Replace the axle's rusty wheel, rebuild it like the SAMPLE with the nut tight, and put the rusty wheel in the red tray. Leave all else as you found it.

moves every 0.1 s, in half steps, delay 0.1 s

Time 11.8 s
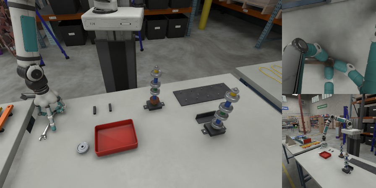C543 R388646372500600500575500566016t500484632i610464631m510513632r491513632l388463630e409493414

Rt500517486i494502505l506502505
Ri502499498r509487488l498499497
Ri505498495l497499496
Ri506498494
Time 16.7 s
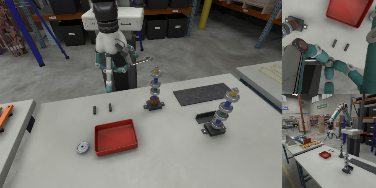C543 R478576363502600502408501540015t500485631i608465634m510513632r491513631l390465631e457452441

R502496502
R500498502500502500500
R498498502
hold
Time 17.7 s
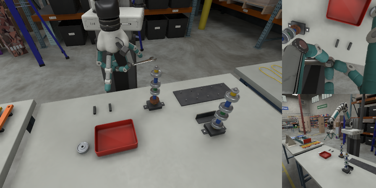C543 R479575362502600502410501544015t500485631i608465634m510513632r491513631l390465631e457452441

R498512502
R500528500500496498500
R500542500
R502548500498496500500
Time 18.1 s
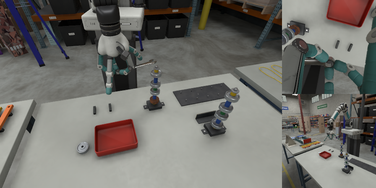C543 R479581362503600502410502543015t500485631i608465634m510513632r491513631l390465631e458454438

R505536505
R507518509
R508506511
R508500513
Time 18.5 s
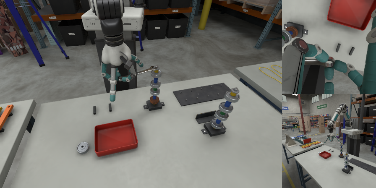C543 R481587363502600501409501542015t500485631i608465634m510513632r491513631l390465631e459456436

R508496511
R508496511
R506498511
R505498509
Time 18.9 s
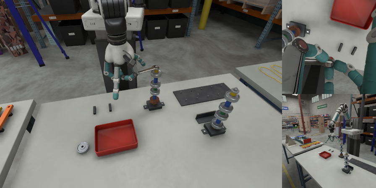C543 R483587365502600501409501542015t500485631i608465634m510513632r491513631l390465631e460455437

R503496507
hold
hold
R502498498500496498500
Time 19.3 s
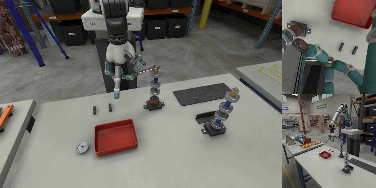C543 R483587366502600501409502542015t500485631i608465634m510513632r491513632l390465631e460455437

R505498495500494498500
R505498493500490500500
R507498493500488500500
R508498491500488500500
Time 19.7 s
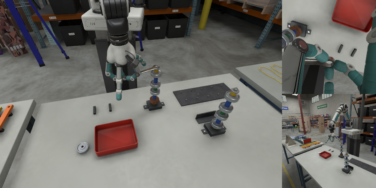C543 R484587364502600501407502536015t500485631i608465634m510513632r491513632l390465631e461456436

R510498489500486500500
R515496484498484498500
R517496481498482498500
R522496479500478500500
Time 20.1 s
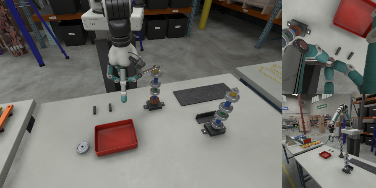C543 R486587361502600502403502525016t500485631i608465634m509514632r491513632l390465631e462458434

R524496478500476500500
R526496476500474498500
R528498476498472498500
R530496478498472498500
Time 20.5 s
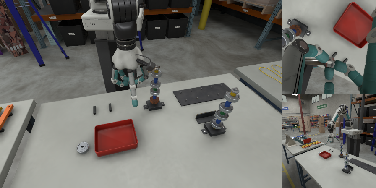C543 R492587356502600502400502506016t500486631i608465634m509514632r491513632l390465631e465461430

R531496481500472500500
R531496483500472500500
R531498487500472498500
R530498489500472498500
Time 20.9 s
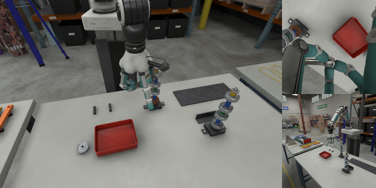C543 R498587351501600502401502486016t500485632i608465634m510514632r491513632l390465631e468464428

R530498491500474500500
R528498492500476500500
R525498496500478498500
R521498497500482498500
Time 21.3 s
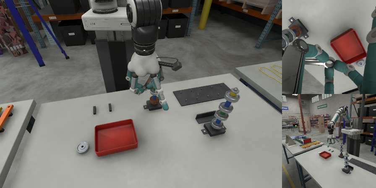C543 R505587348501600503405502468016t500485631i608465634m510514632r491513632l390465631e471467426

R516496499500484500500
R512496502500488500500
R508498503500492500500
R504498503
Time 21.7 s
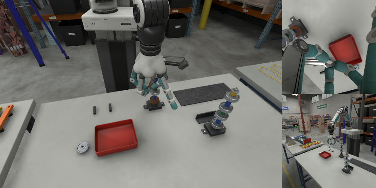C543 R508587348501600503408502460016t500485631i608465634m510514632r491513632l390465631e473469425

R501498504
hold
hold
R493498507500504498500
R487498506500508498500
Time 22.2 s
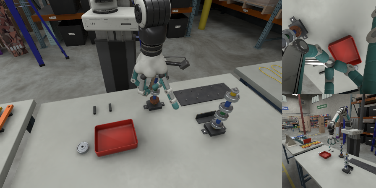C543 R508587347501600502408502460016t500485631i608465634m510514632r491513632l390465631e472469425

R486498500500508500500
R489498492
R493496479
R495492471500498500500
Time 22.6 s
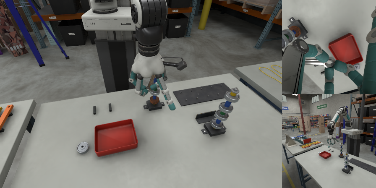C543 R506587346501600502407502464015t500485632i608465634m509514632r491513632l390465631e472470424

R497482479500490500500
R495472495500480500500
R483476505500468500500
R466490511500460500500
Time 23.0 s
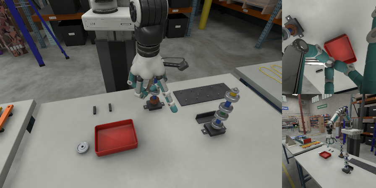C543 R505583342501600502411502454015t500485632i608465634m510514632r491513632l390465631e471469424

R447508514500450500500
R430526519502442500500
R415538523500434500500
R405540525500426500500
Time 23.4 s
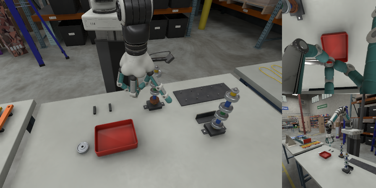C543 R493587346500600503436502423015t500485632i608465634m510514632r491513632l390465631e465467424

R402542527500422500500
R402544527500422500500
R402544527500422500500
R402542527500422500500
